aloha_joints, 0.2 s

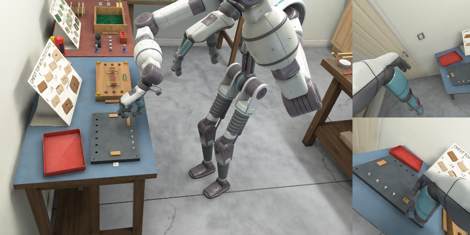R joints 67 30 -83 102 24 -82 86, 668 -7 868, 0 1 -100, 98 -18 -1, 6, tips 24 39 133, 27 77 135, 9 54 93. L joints 79 55 -22 103 64 -109 25, 646 427 1414, 0 0 -100, -100 0 0, 119, tips 21 14 152, 30 -130 154, 6 -130 154. Torso joints 554. Base. Camera 1180 1109 1906, -45 -63 -64, -86 51 10
[1.373, 0.966, -0.384, 1.805, 1.111, -1.905, 0.432, 1.00, 0.021, 0.014, 0.152, 0.030, -0.130, 0.154, 0.006, -0.130, 0.154, 1.177, 0.516, -1.449, 1.782, 0.413, -1.433, 1.500, 0.05, 0.024, 0.039, 0.133, 0.027, 0.077, 0.135, 0.009, 0.054, 0.093, 0.554, 0.000, 0.000, 0.000]

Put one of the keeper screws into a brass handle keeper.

[1.372, 0.966, -0.383, 1.806, 1.112, -1.905, 0.434, 1.00, 0.021, 0.014, 0.152, 0.030, -0.130, 0.154, 0.006, -0.130, 0.154, 1.170, 0.442, -1.463, 1.721, 0.385, -1.432, 1.511, 0.06, 0.024, 0.039, 0.133, 0.027, 0.077, 0.135, 0.009, 0.054, 0.093, 0.555, 0.000, 0.000, 0.000]
